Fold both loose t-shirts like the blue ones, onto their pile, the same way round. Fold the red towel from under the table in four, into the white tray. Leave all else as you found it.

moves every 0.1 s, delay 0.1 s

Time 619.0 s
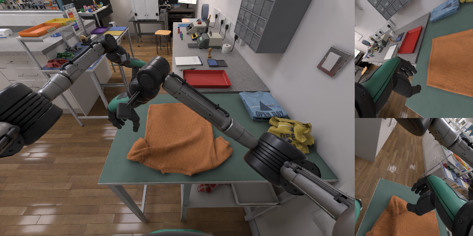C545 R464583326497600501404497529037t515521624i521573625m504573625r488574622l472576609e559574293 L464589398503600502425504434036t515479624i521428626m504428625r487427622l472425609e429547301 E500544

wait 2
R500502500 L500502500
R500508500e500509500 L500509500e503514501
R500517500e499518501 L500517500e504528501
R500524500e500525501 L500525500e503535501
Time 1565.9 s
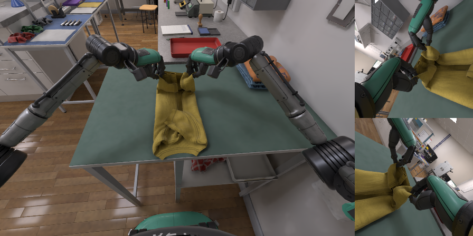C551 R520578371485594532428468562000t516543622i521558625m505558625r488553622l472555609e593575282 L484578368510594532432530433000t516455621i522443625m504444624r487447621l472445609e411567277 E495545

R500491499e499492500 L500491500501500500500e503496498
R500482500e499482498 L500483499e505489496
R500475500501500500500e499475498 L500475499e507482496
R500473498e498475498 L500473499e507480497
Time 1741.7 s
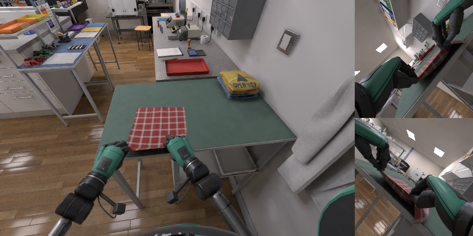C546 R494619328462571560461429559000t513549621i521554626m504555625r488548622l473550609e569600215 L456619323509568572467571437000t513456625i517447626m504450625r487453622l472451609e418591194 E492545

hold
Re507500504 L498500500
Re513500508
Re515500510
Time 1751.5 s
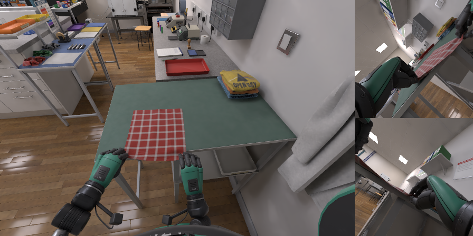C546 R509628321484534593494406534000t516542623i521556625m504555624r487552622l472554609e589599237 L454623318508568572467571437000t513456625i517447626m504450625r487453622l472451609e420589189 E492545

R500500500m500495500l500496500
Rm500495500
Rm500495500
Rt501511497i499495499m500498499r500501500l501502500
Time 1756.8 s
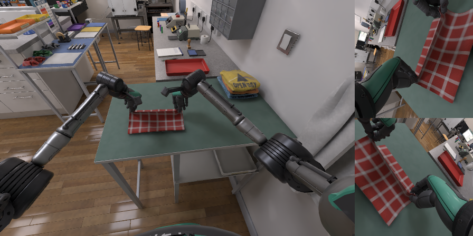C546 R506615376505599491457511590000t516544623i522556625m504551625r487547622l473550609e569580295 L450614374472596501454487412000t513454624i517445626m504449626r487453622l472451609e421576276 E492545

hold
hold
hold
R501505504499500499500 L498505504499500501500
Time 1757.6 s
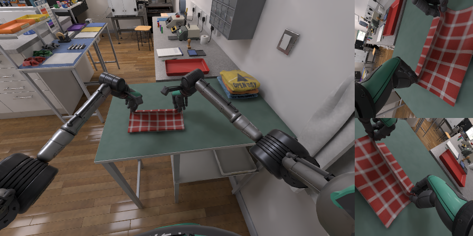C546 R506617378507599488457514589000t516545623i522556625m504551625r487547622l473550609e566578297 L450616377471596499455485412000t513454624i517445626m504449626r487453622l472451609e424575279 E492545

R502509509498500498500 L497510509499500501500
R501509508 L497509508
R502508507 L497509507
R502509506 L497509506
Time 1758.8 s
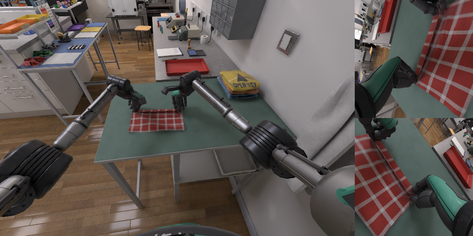C546 R505623385508598484457518589000t516545623i522556625m504551625r487547622l473550609e559574301 L450623383470595497455482413000t513454624i517445626m504449626r487453622l472451609e431572284 E492545

R503502502 L497502501
R503502504 L497502503
R502502505 L497501504
R502503505 L497501504
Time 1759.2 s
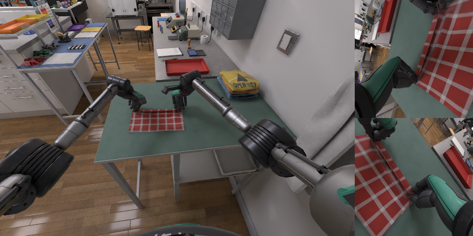C546 R506623386508598484457518589000t516545623i522556625m504551625r487547622l473550609e558573301 L450624384470595497455482413000t513454624i517445626m504449626r487453622l472451609e431571284 E492545

R503502503
hold
hold
hold
Rt502520490i498487494m500493496r500502500l499501500 L497500500t505475489i503519493m501508496r500499500l500499500
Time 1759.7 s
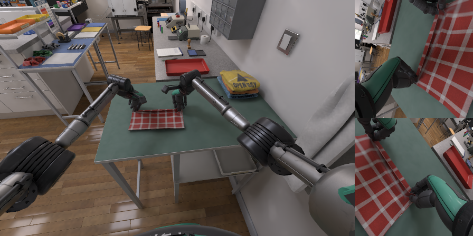C546 R505623387508598484457518589000t516545623i522556625m504551625r487547622l473550609e557572302 L450624385470595497455483413000t513454624i517445626m504449626r487453622l472451609e432570285 E492545

R503500501t500510496i499492497m500498498r500504500l499504500 Lt504486494i503514495m500504497r500497500l500497500
R502499503t499492500i500503499m500508499r500509500l499509500 L497498503t502505499i503501498m500495499r501494499l500491500
R502497506t499492502i500499500m500505500r500507500l501506500 L497496505t501504500i502501499m500499499r500495500l500495500
R502494508t498485502i500505500m500511500r500507499l501507500 L498493507t500509500i501496499m500494500r500492500l500493500
R500491508501499500500t499491501i500503500m500505500r500506500l500506500 L499491508501500499500t500506500i501498499m500498500r500496501l500497500
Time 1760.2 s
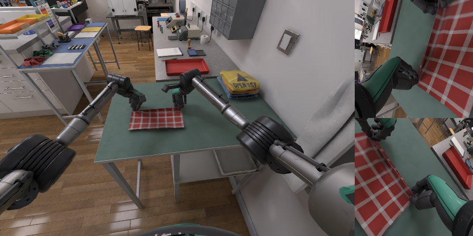C546 R506622388508598484457518589002t516540623i521558625m504556625r487555622l472557609e557571302 L449623386469595497455482413000t515459624i521445626m504446625r488448621l472445609e433569286 E492545

R500488505503498502500t499491500i500508500m500508500r500509500l500507500 L499488506503501497500t500510499i501493499m500493500r500492500l500494500
R502487502505497503500t500490500i500511500m500510500r500509500l500509500 L497487502505502496500t500511500i500489500m500490500r500492500l500493500
R504486500507496504500t500490500i500510500m500510500r500509500l500512500 L496486500506502495500t500514500i500485500m500488499r500488500l500488500
R504486500507495504500r500509500 L495486499505502494500i499489501m500489500r500491500l501490500
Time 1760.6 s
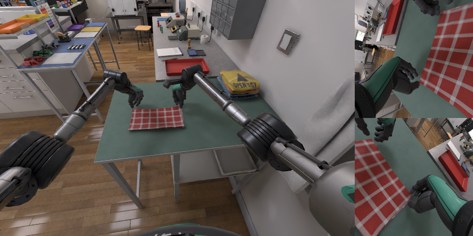C546 R506617391505599490453512588027t515526624i521568625m504568625r487566621l473567609e560571302 L448617389474596502453489413020t515471624i521436625m504437625r488438621l472437609e430569285 E492545

R504487500506495504500t500497500 L496485500505502494500r500491500l500490500
R503488500506496503500r500503500 L496487500505502495500
R502492500504497502500 L497492500503501497500l500497500
hold
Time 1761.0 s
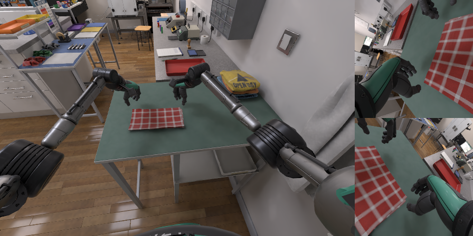C546 R508612392501600499448502585036t515521624i521572625m504572625r487573621l472574609e564574301 L447612389481598509450498413036t515479624i521427626m504428625r488428622l472426609e426570283 E492545

R500499500500500500500
hold
R500499499500499500500t500497500i500503500m500503500r500503500l500503500 L501499499501500499500t500497500i500504500m500503500r500503500l500502500
R501495495501493501500 L506495491505497496500t500495500i500506500m500505500r500505500l500504500
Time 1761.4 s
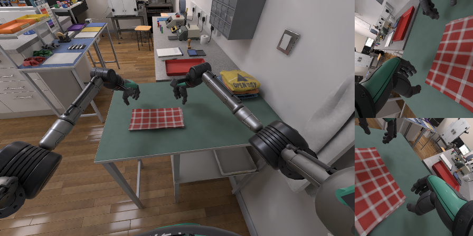C546 R508611391500600500447500585036t515521624i521572625m504572625r487573621l472575609e565574300 L447611389482598510450500414036t515479624i521427626m504428625r488427622l473425609e426571283 E492545

R502491491501487501500i500503500l500503500 L512490482509494492500i500506500m500505500r500505500l500504500
R503489489501485502500 L515487477511494491500t500496500i500505500m500505500r500505500l500505500
R503488489501484502500 L515486477512494491500t500496500r500504500l500505500e485522470
R503489489501484502500 L515487478512493490500t500499500m501500500
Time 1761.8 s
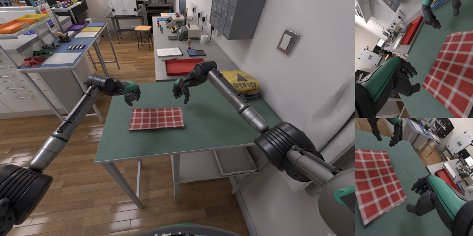C546 R509607387498600502430497571042t515518624i521575625m504575625r487576621l472578609e570574299 L453606381493596525459520411023t515473624i521435626m504435625r488434622l473431609e419581270 E492545

R502489490502484502500 L515488479511493490500t500496499i500503499m500501499
R502490490501484502500 L515488479511494490500t500499500i501500500m500501500
R502489490501484502500 L516488479511494491500t500497500i500503500r500504500l500504500
R501490490501485502500 L517489480511494493500t501490497i500507498m500503499r500506500l500506500
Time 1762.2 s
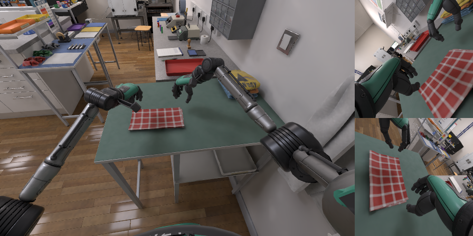C546 R509603383495600504416494554042t515518624i521575625m504575625r487576621l472578609e572574299 L459601373502592540470538413020t515471624i521436625m504436625r488435622l473433609e417588261 E492545

R500491491500486502500 L518490481511494495500t500497500i500505500m500504500r500504500l500504500
R499492491500487501500 L519491482511494495500t500499501i500504500m500504500r500505500l500505500
R498492491500487501500 L519491483510494495500t499502502i500502501m500503501r500505500l500505500
R498492492500486502500 L519490482510494496500t500498501i500505500m500504500r500505500l500505500
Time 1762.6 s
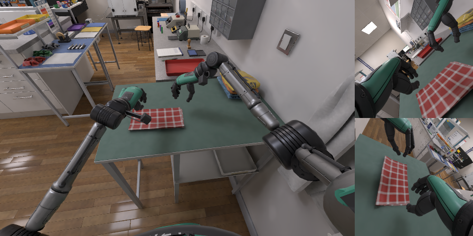C546 R509599379492600504407491535042t515518624i521575625m504575625r487576621l472578609e573573300 L467597366506583555482555418011t515467624i521442625m504440625r488442622l472440609e423596249 E492545

R498492492500486502500 L519490482511494496500t500496500i500505500m500505500r500505500l500506500
R498492491500487502500 L519491482511494496500t500495500i500505500m500505500r500505500e525512475
R499492492500488502500 L518491484510495496500t500495500i500504500m500505500r500503500e519508479
R499495495500492501500 L511494490506497497500t500495500m500505500e512504487
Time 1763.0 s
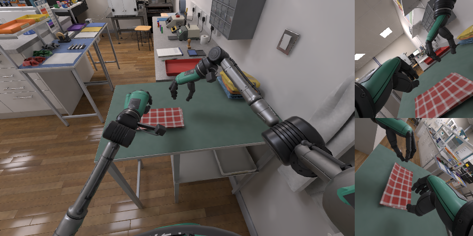C546 R508596376488599502402488515042t515518624i521575625m504575625r487576621l472578609e572571301 L476592358505573568492568427001t515463624i521448626m504445625r487448622l472447609e434603238 E492545

L504498497502499499500t500495500e504501496
Lt501490497i500506498m500503499
Lt502480492i499511495m500505497
hold
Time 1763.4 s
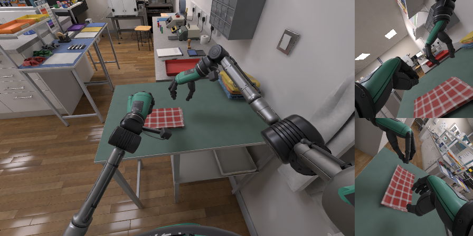C546 R508595375488599501401488510042t515518624i521575625m504575625r487576621l472578609e572570302 L478591357505571571495571430000t515458624i521449626m504450625r487449622l472447609e437604235 E492545

Lt502489496i499508497m500502499
Lt501499499i500503499m500500501
R501499499 Li500503499
Lt500499499
hold
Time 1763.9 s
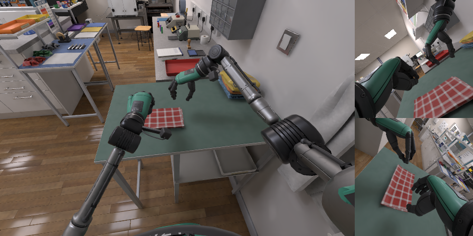C546 R508595375488599501401488510042t515518624i521575625m504575625r487576621l472578609e572570302 L478591357505571571495571429000t515458624i522449626m504450625r487449622l472447609e437604235 E492545

Li499502499
hold
R500502500 L500502500
R500508500e500508501 L500508500e509510496
R499517500e499519501 L500517500e515520495
R500524500e498528501 L500524500e515526495
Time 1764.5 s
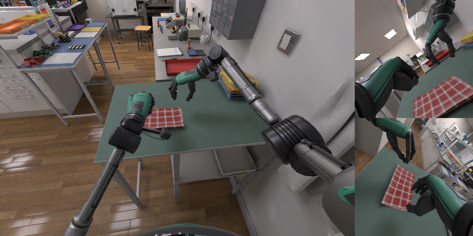C547 R508595374488599501401488511042t515518624i521575625m504575625r487576621l472578609e572572301 L478592357505571570495571429000t514458624i521448626m504450625r487449622l472447609e441606233 E492545

R500526501e497529501 L500526501e513525494
R500524501e498526501 L500523500i500503499e510523496
R499521500e499524502 L499521500e508522498
R500518499e500524502 L500518499e507522499
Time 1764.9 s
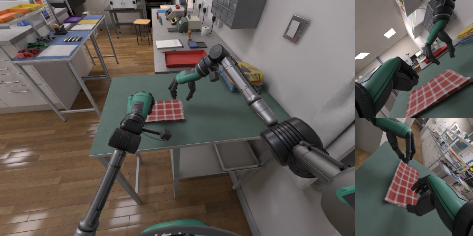C548 R509597372488599501401488511042t515518624i521575625m504575625r487576621l472578609e572572299 L478593354505571570495571429000t514458624i521449626m504450625r487449622l472447609e445605229 E492545

R500518499e500524502 L500518499e507522499
R500518500e500524503 L500518500e507521499
R500518500e500524503 L500517500t501497499e508521500
R500513500e501523504 L500513500e508521501
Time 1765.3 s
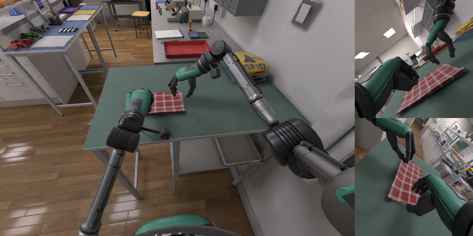C549 R509596369488599501401488511042t515518624i521575625m504575625r487576621l472578609e572574297 L479592352505571570495571429000t514458624i522449625m504450625r487449622l472447609e448605225 E492545

Re501516504 L500506500e508516501
hold
R500498499
L500499499
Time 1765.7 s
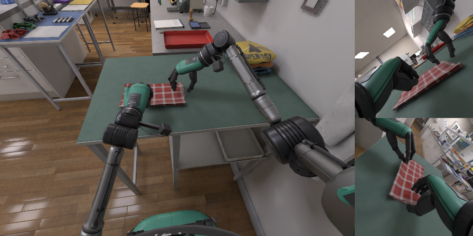C551 R509592367488599501401488511042t515518624i521575625m504575625r487576621l472578609e573573295 L479588349505571570495571429000t515458623i522449625m504450625r487449622l472447609e451604223 E492545

hold
hold
R500502501500500499500 L500503501
R499504501500500498500 L501506502e497500500
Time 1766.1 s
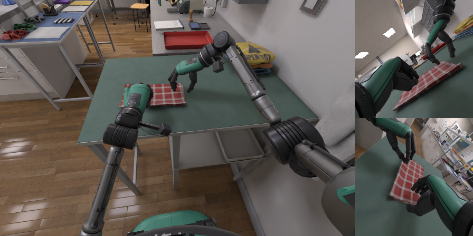C551 R509592367488599502401488511042t515518624i521575625m504575625r487576621l472578609e573574296 L479588349505571571495571430000t515458623i522449626m504450625r487449622l472447609e451604224 E492545

R498505501499500497500 L501508502e495500501
R498505501499500497500 L501508503e494500502
R499504501500500497500 L501508503t501496499i499503499e495500502
R499504501500500497500 L502508503500499500500e495500502
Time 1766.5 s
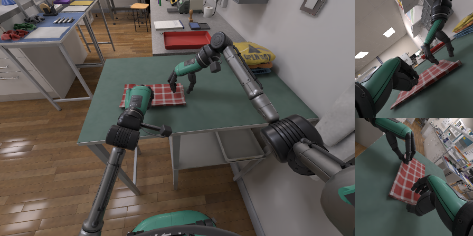C551 R509594367492600501401492511042t515518624i521575625m504575625r487576621l472578609e572573297 L479591350505571570495571429000t515458623i522449626m504450625r487449622l472447609e450604224 E492545

R499505500 L501508502e494500502
R499506500500499499500 L500507501t501497499e494500501
R499507500 L500507500i500503499e493500500
R500506500 L500506500e493500500
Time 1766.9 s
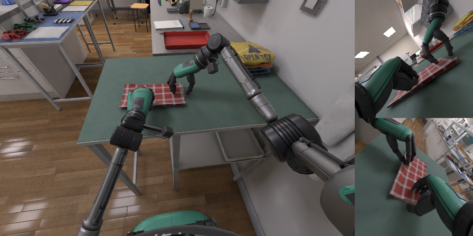C551 R509596368495600501401495510042t515518624i521575625m504575625r487576621l472578609e571573297 L480595351505571570495571429000t515458624i521448626m504450625r487449622l472447609e446604225 E492545

R500504500 L500504500i500506498r500504500l500503500e495500500
Lt502486495i499511496m501503498l500504500
Lt503476490i498516494m501505497
Rt501500500 L500501501t504473487i497517492m501506496
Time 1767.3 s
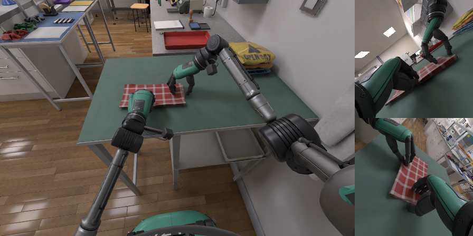C551 R508597368495600501401495510042t515518624i521575625m504575625r487576621l472578609e571573297 L480596351505571571495571429000t514457623i522450625m504451625r487452622l472450610e445604225 E492545

Li498518492
hold
Lt505477488
R500505499 L500501500
R500506499 L500502500e495499501
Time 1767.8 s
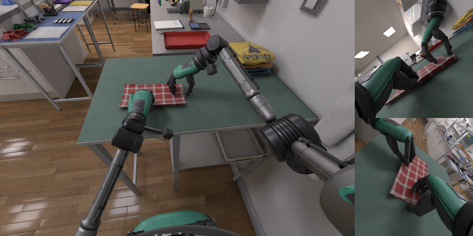C551 R508597368495600501401495510042t515518624i521575625m504575625r487576621l472578609e571572297 L480597351505571571495571429000t514454623i521449626m504450625r487453622l472451609e445604225 E492545

Le494499502
L500501501
hold
R501506500
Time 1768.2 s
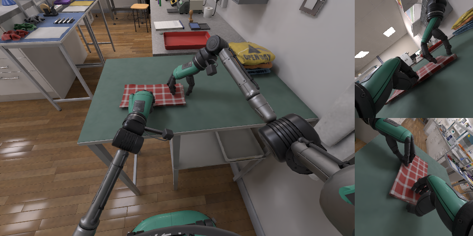C551 R508597368496600501401495510042t515518624i521575625m504575625r487576621l472578609e571573297 L480597352505571571495571429000t514454623i521449626m504450625r487453622l472451609e444604225 E492545

Rt501500501
Rt501500501
L500501501
L499501502
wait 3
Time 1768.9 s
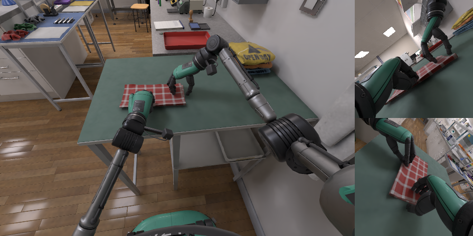C551 R508597368496600501401496510042t515519625i521575625m504575625r487576621l472578609e571572297 L480598352505571571495571429000t514454623i521449626m504450625r487453622l472451609e444604226 E492545

R500507500t501502500r500496500l500496500
R499507500t501507499i500497500m500499500r500495500l500494500
R498507500t501515497i499493499m500497499l500495500
R497507500499500502500t501518497i499492499m500496500r500498500
Rt502526494i500490498m500494499r500498500l500499500
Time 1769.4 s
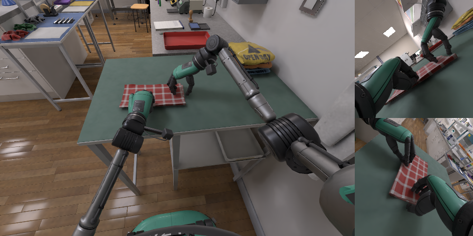C551 R508597368496600501401496510037t515520624i521571625m504573624r487571621l472573609e570572298 L479597352505571571495571430000t514454623i521449626m504450625r487453622l472451609e443604226 E492545

R496506500500500503500i500492498m500495499r500497500l500498500
R495505500t502518495i500492499m500494499r500496500l500496500
Rt501507498m500496500r500495500l500495500
R499503499500500501500i500496500m500497501r500495500l501495500
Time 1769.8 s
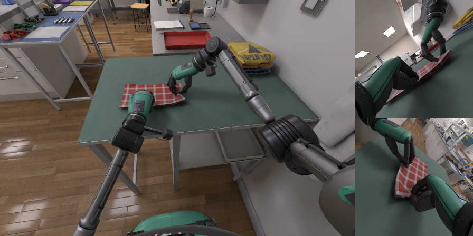C551 R507598368493600501401493510006t517542620i521561623m504565623r487567621l472569609e570573297 L480598352505571570495571429000t514454623i521449626m504450625r487453622l472451609e444604225 E492545

R498503500t500506498i500496499m500497500r500496500l501496500
R498503500500500501500m500497500r500496500l500496500
R498503500t501508498i500495499m500496500
R498503500t501509497i500495499l500498500
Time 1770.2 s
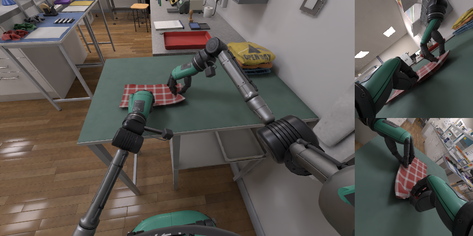C551 R506598368491600501401491510004t516542620i521560623m504563623r487562621l472564609e570573297 L480598352505571571495571429000t514454623i521449626m504450625r487453622l472451609e444604226 E492545

R497503500499500501500t501512495i500493498m500496499r500498500l500498500
R497504500t502514495i500491498m500496500r500498500l500498500
R497503500t502514495m500497500r500498500l500498500
R498503500500500500500t503514494i499491498m500497500r500498500l500498500
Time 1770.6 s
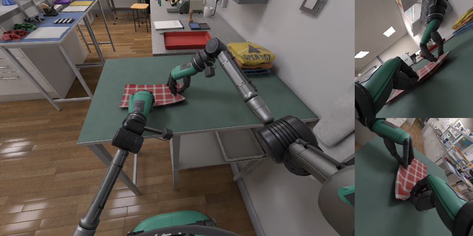C551 R505598368490600501401490510000t515544621i521558624m504558623r487559621l472561609e570574297 L480598352505571571495571429000t514454623i521449626m504450625r487453622l472451609e444604226 E492545

R498504500500500501500t503516493i499490497m500496499r500497500l500497500
R497504500i499489497
R497504500t503517492m501496499r500498500
R497504500t503518492i500489496m501496499r500498500l500498500
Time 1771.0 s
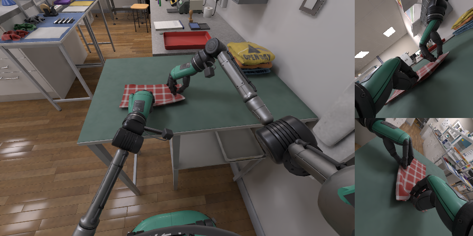C551 R505598368489599501401489510000t515543621i521557624m504557623r487557621l472558609e569574297 L479597352505571571495571429000t514454623i521449626m504450625r487453622l472451609e443604226 E492545

R496504500500500501500i500489496m501495499
Rt503519492
Rm500495498r500499500
Ri499488495r500499500l500499500
Rt503520491m500494498
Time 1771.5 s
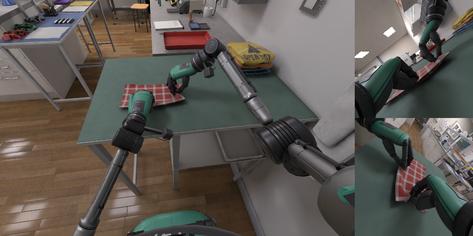C551 R504597368488599502401488510000t515544622i522557624m504557624r487554621l472556609e569574296 L479598352505571571495571429000t514454623i521449626m504450625r487453622l472451609e443604226 E492545

Rr500499500
hold
Ri498487495l501499500
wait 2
Ri500486495
Rr500499500
R498501500
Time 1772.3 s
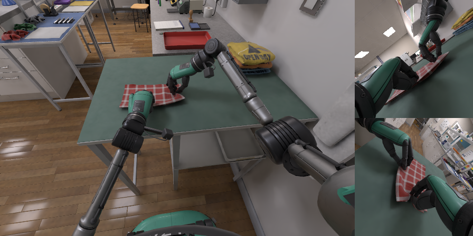C551 R504597368488599502401488510000t515544622i521557625m504556624r487553621l473555609e569574296 L479598352505571571495571429000t514454623i521449626m504450625r487453622l472451609e444604226 E492545

R498496499
R497492499t503521490m500494497l500499500
R498489500
R497489499
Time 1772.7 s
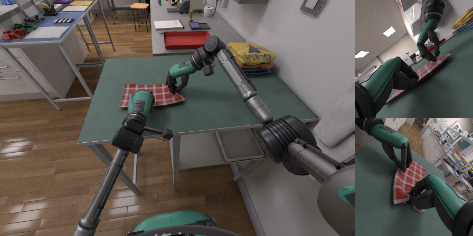C551 R503595368488599501401488510000t516545621i522557625m504555624r487553621l473554609e569573296 L480598352505571570495571429000t514454623i521449626m504450625r487453622l472451609e444604225 E492545

R495490499i498485494
R494491499
R494491499500500501500
R493490499t503519491
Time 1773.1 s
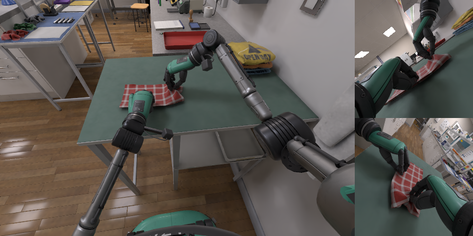C551 R501591368488599501401488510000t515545621i521558625m504555624r487553621l473554609e568572298 L480598352505571571495571429000t514454623i521449626m504450625r487453622l472451609e444604225 E492545

R493490500
R494491500r500499500
R495492499500500501500m501494498
R496494499
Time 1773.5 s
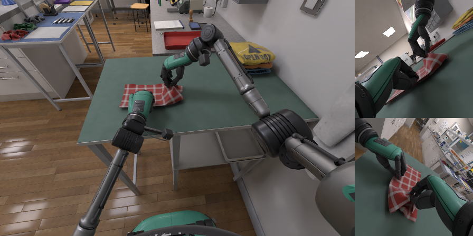C551 R498587367487599501401487510000t515546622i521558625m504555624r487552621l473554609e566571299 L480598352505571571495571429000t514454623i521449626m504450625r487453622l472451609e444604225 E492545

hold
Rt503520490
hold
R501500500
R503503500500500499500
R505506499
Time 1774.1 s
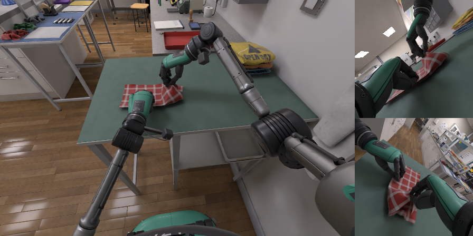C551 R498586367486599501401486510000t515545622i521558625m504555624r487552621l473554609e566570299 L480598352505571570495571429000t514454623i521449626m504450625r487453622l472451609e444604225 E492545

R507508499500500498500
R507507499500500498500
R506507498499500498500
R506508498
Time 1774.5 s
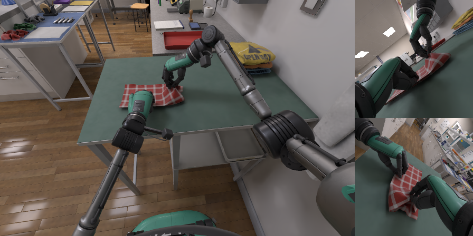C551 R500589367489599501401489510000t515546622i521558625m504555624r487552621l473554609e568571298 L480598352505571570495571429000t514454623i521449626m504450625r487453622l472451609e444604225 E492545

R506508499500500498500
R507507499
R506508499500500499500
R506509499
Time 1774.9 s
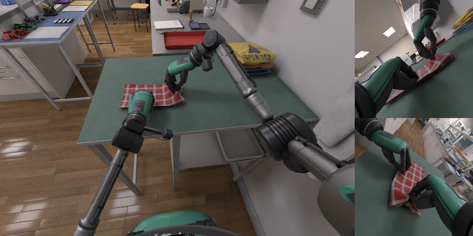C551 R503592366491600501401491510000t515546622i521558625m504555624r487552621l473554609e569572297 L480598352505571570495571429000t514454623i521449626m504450625r487453622l472451609e444604225 E492545

R505510499
R505510499
R503506499
R501502499
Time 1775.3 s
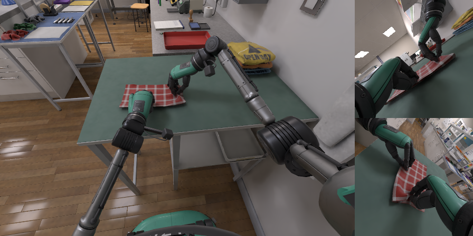C551 R506597366492600501401492511000t515546622i521558625m504555624r487552621l473554609e571574296 L480598352505571570495571429000t514454623i521449626m504450625r487453622l472451609e444604225 E492545

hold
hold
R502501500t503518492i499485495
R503501500500500499500t501508497i500491497m500498499r500503500l500503500
R504501499t500494501i500499499m500503500r500508500l500506500
